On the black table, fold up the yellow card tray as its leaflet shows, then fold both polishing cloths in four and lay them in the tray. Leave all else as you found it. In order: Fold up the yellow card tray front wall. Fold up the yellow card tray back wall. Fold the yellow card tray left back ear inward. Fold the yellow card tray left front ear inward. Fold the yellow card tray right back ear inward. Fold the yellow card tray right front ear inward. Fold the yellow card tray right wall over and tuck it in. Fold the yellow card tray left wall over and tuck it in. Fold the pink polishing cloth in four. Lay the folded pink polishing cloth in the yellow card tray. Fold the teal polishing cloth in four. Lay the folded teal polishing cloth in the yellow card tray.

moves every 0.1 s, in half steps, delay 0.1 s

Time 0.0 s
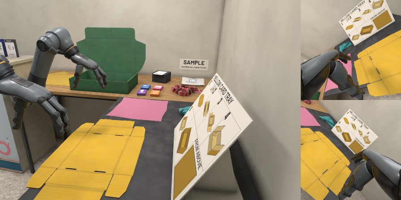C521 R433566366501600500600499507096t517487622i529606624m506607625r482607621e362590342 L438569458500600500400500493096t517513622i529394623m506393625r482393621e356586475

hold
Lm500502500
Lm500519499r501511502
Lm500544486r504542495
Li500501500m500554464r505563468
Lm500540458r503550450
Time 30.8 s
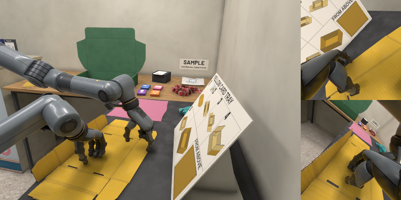C521 R451611395500600500534500594023t517526623i525567624m506566624r486567621e371585331 L492611415483598506407482532047t517496622i528409623m506456575r487460567e394555450

L499492502i499512500
L497492501
Ri500501501 L497490501i499512499
L501494503i500497500
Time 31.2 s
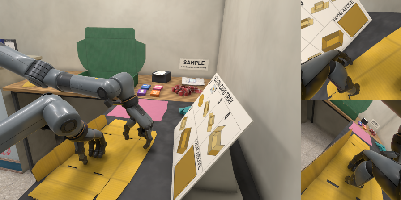C521 R451611395500600500534500594023t517527623i525567625m506567624r486567621e371585331 L491608415482598506407481532041t517496622i527420623m506456575r487460567e394555451

Li501492500
hold
Rt501499501
hold
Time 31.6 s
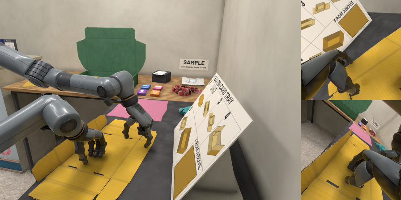C521 R451611395501600500534500594023t517527624i525566625m506567624r486567621e371585331 L491608415482598506407481532045t517496622i527412623m506456575r487460567e394555452

Li500499500
hold
L503504497
hold
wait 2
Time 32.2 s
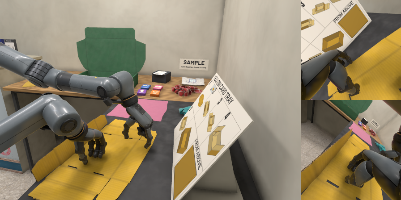C521 R451611395500600500534500594023t517527624i525566625m506567624r486567621e371585331 L491608415482598506407481533045t517496622i527412623m506456575r487460567e394555451

Lt504498501i500497500m500500501
Lt529483501i501488499m500500515r500501506
Lt551457490i504463488m500471545r500493530
Lt550435471i504458482m500419542r497453551
Ri500502499 Lt519425457i504463477m500400511r492403526
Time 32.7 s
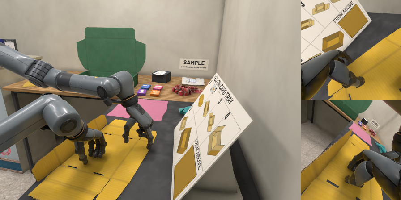C521 R451611395500600500534500594023t517527624i525566625m506567624r486567621e371585331 L491608415482598506407481533038t560469618i530385617m506443611r487458589e394555451

Lt491442463m500427484r492412501
Ri500501500 Li501491491r495450482
Ri500499500 Lt491490494i500500499m500493494r499488492
Lt497498499i498517511m500508505r500501500
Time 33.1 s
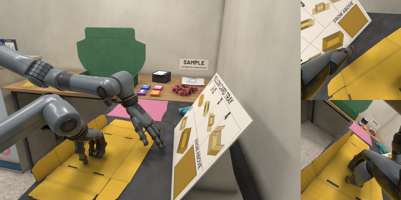C521 R451611395500600500534500594023t517528624i525568624m506567624r486567621e371585331 L491608415482598506407481533029t564400576i533358597m506353607r479363604e394555451

Rt500497500i500498500 Lt502503502i496541515m500532513r502519509
Lt503504503i495549506m500550507r504541509
Lt503504503i497538495m500547497r504549500
Lt502503502i498519494m500527493r503536492
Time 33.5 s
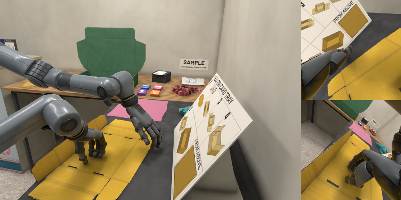C521 R451611395500600500534500594023t517527623i525566624m506567624r486567621e371585331 L491608415482598506407481533000t565403578i528406610m506396618r482395614e394555451

Li499507497
Rt499498501 Li500503499m500504498
Li500502499
R500508496499504502500t499491501i501508501m500507500r499507500 L509504499
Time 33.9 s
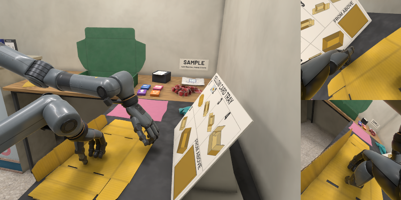C521 R451611395500600500534500594023t517527623i525566624m506567624r486567621e371585331 L491608415482598506407481533000t566405579i527418605m506414612r484421605e394555451

R499482497499510502500t499485500i501513500m500510500r499510500 L518504498499500497500
R499460497503518499500t500484500i501515500 L524504498498500493500
R498450499503524497500t500495500i501506500 L522506500496498492500
R493456502501528498500t500502500i500499500 L516506497496498492500
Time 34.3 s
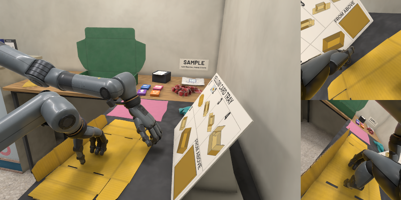C521 R451606394500600501543499590048t516513624i527580625m506576624r485576621e370586331 L495609415485599506407484533000t567405579i527419605m506415611r484421605e395553449

R492462504501530498500 L513508499498498493500
R490470503503530499500 L513512500498498493500
R489472502503530499500 L509512499498500493500
R487476501501530496500e487506495 L503514499498500495500
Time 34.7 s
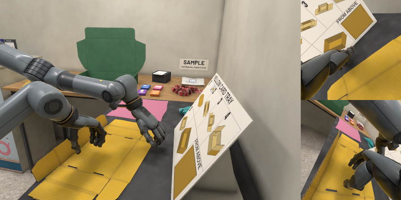C521 R450598395501600502562498579044t516516624i526577625m506577624r485577621e366588333 L498611414490599504406489532000t567405579i527419605m506415611r484421605e395553447

R486480503501528496500e489504489 L500514500
R486486503501530498500e485506499 L499514502
R485490505503530499500 L500514500
R483494506501530496500e478510507 L498512499
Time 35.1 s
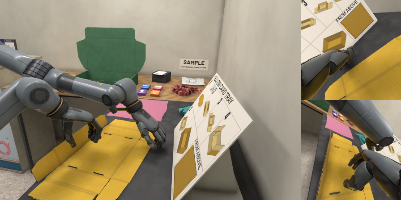C521 R447594395504600503578495563044t516516624i526577625m506577624r485577621e363589333 L498614414491600503406491532000t567405579i527419605m506415611r484421605e395553447

R481496506500530496500e486506492
R476498506500530496500e486504491
R475500510501530496500e482506504
R472500511501530496500e484506509
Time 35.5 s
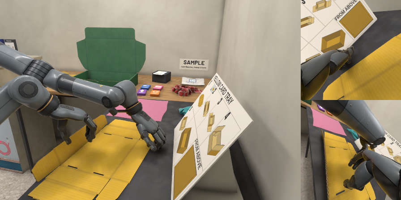C521 R442593397508600503590492543044t516516624i526577625m506577624r485577621e359591332 L498615414491600503406491532000t567405579i527419605m506415611r484421605e394553447

R472498513499530497500e494502500
R472498511500528496500e498500499
R472498511500528496500e497502503
R472500511501528496500e504500501
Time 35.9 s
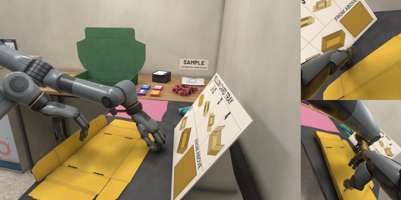C521 R437593399511599501597489523044t516516624i526577625m506577624r485577621e358591333 L498615414491600503406491532000t567405579i527419605m506415611r484421605e394553447

R476498512501528496500e507498505
R479500509499526497500e501500515
R482500508499526497500e502500518
R485500507501526498500e514496509
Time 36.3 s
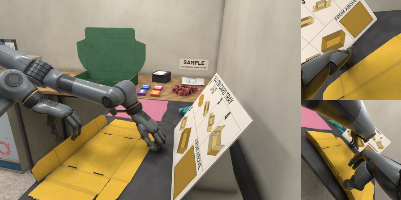C521 R432592401513599499599487502044t516516624i526577625m506577624r485577621e358591335 L498615414491600503406491532000t567405579i527419605m506415611r484421605e394553447

R490500505501526496500e518496509
R495502502500524496500e509498516
R497506503499524497500
R499514502499522497500
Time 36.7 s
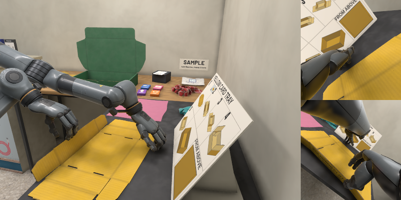C521 R430593402516599497597484483044t516516624i526577625m506577624r485577621e360591338 L498615414491600503406491532000t567405579i527419605m506415611r484421605e394553447

R503526499499520497500 L500500500
R505536498501516498500
R505540498500510500500
R505542498
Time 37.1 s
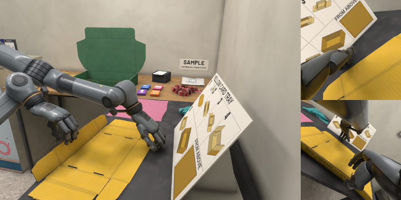C521 R431599402516599495594483470044t516516624i526577625m506577624r485577621e358592340 L498615414491600503406491532000t567405579i527419605m506415611r484421605e394553446

R508544496500502500500
R506536496
R503518499
R500504500
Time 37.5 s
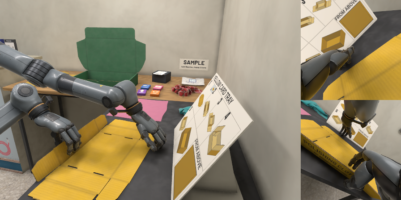C521 R432607401516599494593483468044t516516624i526577625m506577624r485577621e357592339 L498615414491600503406491532000t567405579i527419605m506415611r484421605e394553446

Re507498494
hold
hold
hold
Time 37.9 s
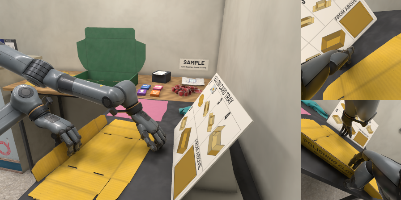C521 R432607401516599495593483469044t516516624i526577625m506577624r485577621e357592338 L498615414491600503406491532000t567405579i527419605m506415611r484421605e394553446

hold
hold
L497498501
L497496501
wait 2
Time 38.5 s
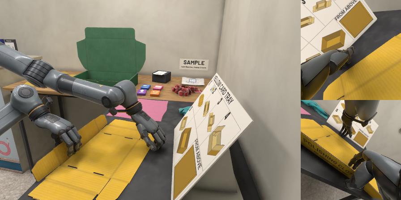C521 R432607401516599495593483469044t516516624i526577625m506577624r485577621e357592338 L498615414491600503406491532000t567405579i527419605m506415611r484421605e394554447

Rt500501500r500499500
Rt500506500i500495500m500495500r500495500
hold
Rt500505500i500495500m500495500r500494500
Rt500505500i500495500m500495500r500494500
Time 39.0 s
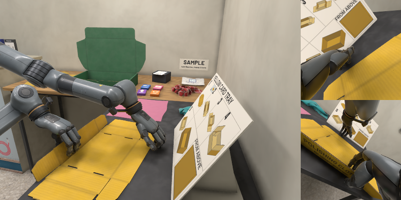C521 R432607401516599495593483469034t516521624i526572625m506572624r485572621e357592338 L498615414491600503406491532000t567405579i527419605m506415611r484421605e394554447

Rt500505500i500495500m500495500r501494500
Rt500505500i500495500m500495500r501494500
Rt500505500i500495500m500495500r501494500
Rt500505500i500495500m500495500r501494500
